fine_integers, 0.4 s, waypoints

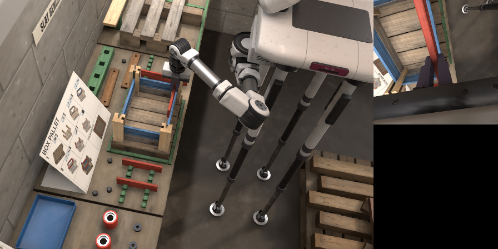R 501 169 297, 0 0 -100, -100 0 0, 9. Base. Camera 413 1268 1583, 0 -59 -81, -98 -17 12
50062,16895,29673,22189,-22219,-19,903,0,0,0

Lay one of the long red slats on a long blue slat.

49841,17808,29384,22217,-22230,-67,3,3,-17,1
